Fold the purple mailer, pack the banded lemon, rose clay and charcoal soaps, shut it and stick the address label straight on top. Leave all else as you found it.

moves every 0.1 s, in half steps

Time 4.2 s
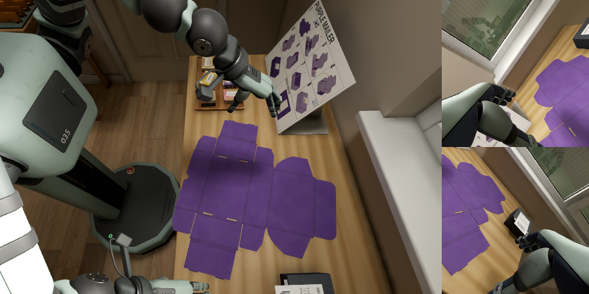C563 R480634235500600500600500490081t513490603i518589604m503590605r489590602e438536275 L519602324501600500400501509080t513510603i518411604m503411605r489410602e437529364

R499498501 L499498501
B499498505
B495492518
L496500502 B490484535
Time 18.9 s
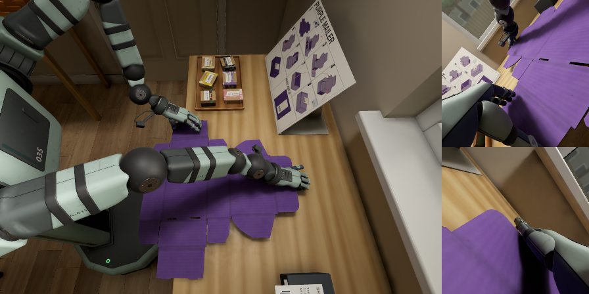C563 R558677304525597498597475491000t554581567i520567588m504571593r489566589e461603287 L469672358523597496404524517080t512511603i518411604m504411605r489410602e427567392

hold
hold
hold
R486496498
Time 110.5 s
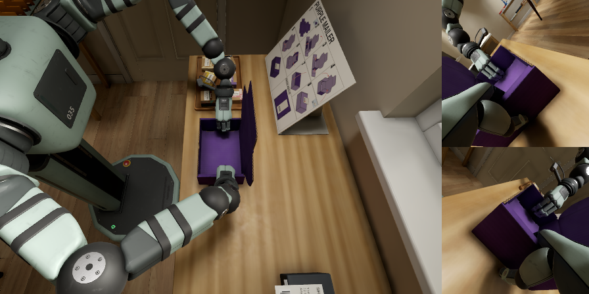C563 R501674304501600501506499600024t512522604i517561605m503557605r490557602e453595243 L501669359500600495498505600003t513468603i516452604m503452603r490451600e460572411

R474454498496494502500t500499500m500501500r500501500
R477434498i501498500
R489428500t500498500m500502500r500502500 Lt503471483i500522489
R496426504
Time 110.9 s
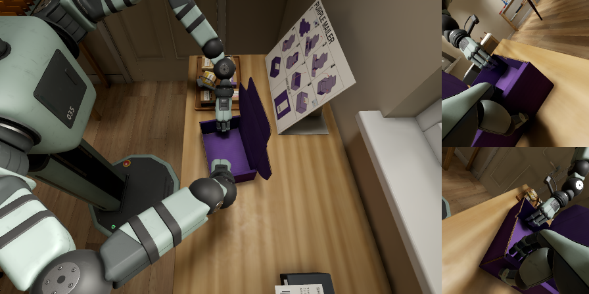C563 R498660304500600500504500600026t512521604i518560606m503558605r490559602e451587240 L501669359500600495498505600002t515467603i517451605m503452603r490454599e460572411

R496432510
R492444526t500497500i500501499m500503500r500502500e503482506 Lt501471483i498520490
R487458543500502500500t500499500m500501500r500501500
R484474546501508499500t500497500i500503500m500503500r500503500
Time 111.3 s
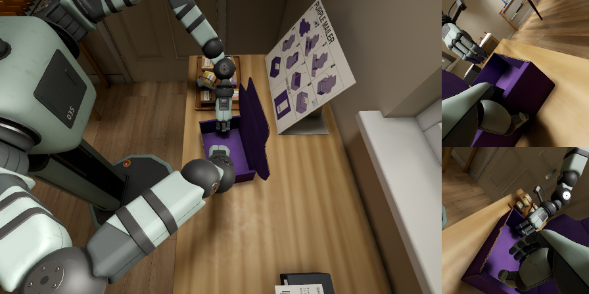C563 R497650310500600500505500600029t512519604i518560605m503560605r490561602e451583241 L501669359500600495497505600003t516467603i519451605m503452603r490454599e460572412

R484482543506514497500i500502500m501501500r500501500
R486488536507524496500t500496500i500503500m501503500r500503500
R485490533508532494500t500498500i500501500m500501500r500501500 Lt499471483
R485492530508534494500t500497500i500502500m500503500r500503500
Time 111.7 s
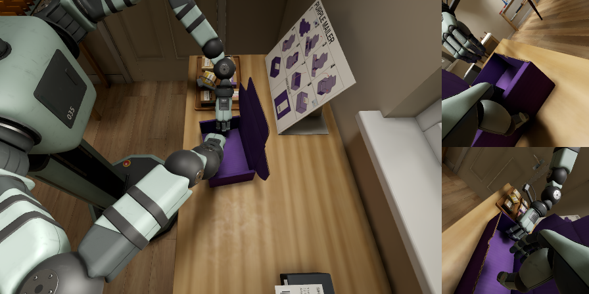C563 R494647318504600504524495597035t512516604i518563605m503563605r490563602e449584239 L501669359500600495497505600003t515467603i519451605m503452603r490454599e460572412

R485494525510534493500t500499500m500502500r500501500
R487496523510534493500t501498500i500502500m500502500r500502500
R487496523508534494500
R487496526508534494500m500501500r500502500
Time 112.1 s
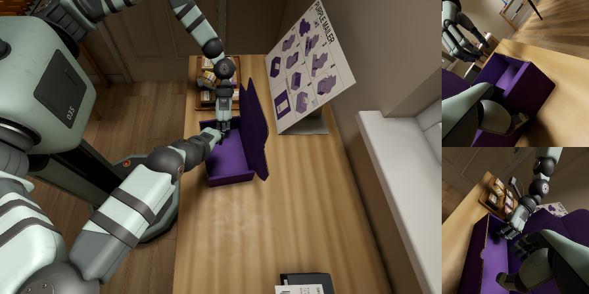C563 R492647323511599508547487588038t513514604i518565605m503565605r489565602e448585237 L501669359500600495497505600003t515467603i519451605m503452603r490453599e460572412

R487496526510534493500t500499500i500501500r500501500e507514507
R485496527510534493500e515516514
R485498530508534494500
R483500539508534494500
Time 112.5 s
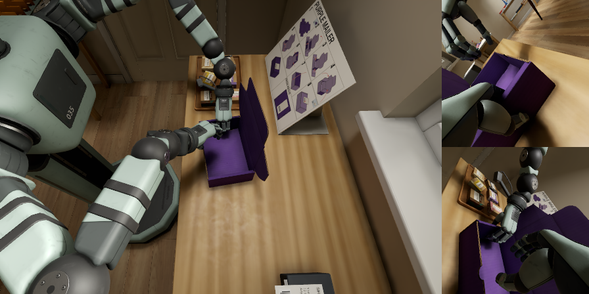C563 R490646329518598511566479572039t513513604i518565605m503565605r489566602e450587239 L501669359500600495497505600003t515467603i519451605m503452603r490453599e460572411

R479504546508536494500 Lt498471484m501508497
R479506552508536494500
R478508556508536494500
R478512559508536494500
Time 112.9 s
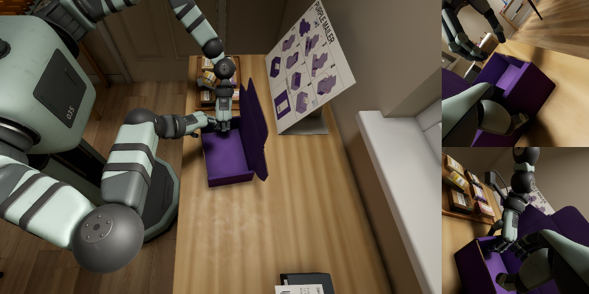C563 R486648340526596511581472552040t513513604i518565605m503565605r489566602e460586255 L501669359500600495497505600003t515467604i519451605m503452603r490453599e460572411

R478514559508534494500e544498654
R478514559508530494500e525484672
R475514559507528496500e495440690
R479514552505528494500e461410694
